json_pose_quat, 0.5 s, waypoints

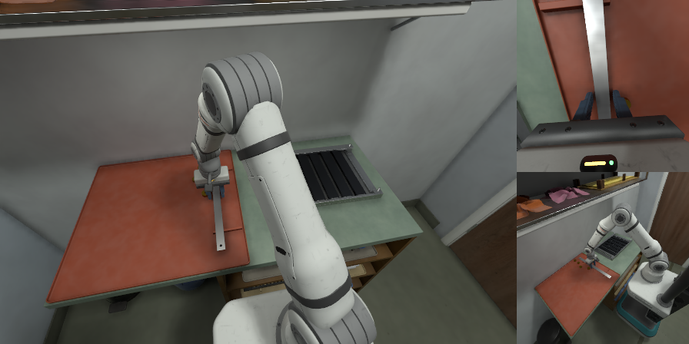R 539 190 850, 0 0 -100, 0 100 0, 37. Base. Camera 2 135 1519, 67 -13 -73, -19 -98 0
{"arm": {"position": [0.539, 0.190, 0.850], "rotation": [0.002, -0.002, 1.000, -0.001], "gripper": 0.037}, "base": [0.000, 0.000, 0.000]}

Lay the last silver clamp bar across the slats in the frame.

{"arm": {"position": [0.539, 0.189, 0.847], "gripper": 0.000}}
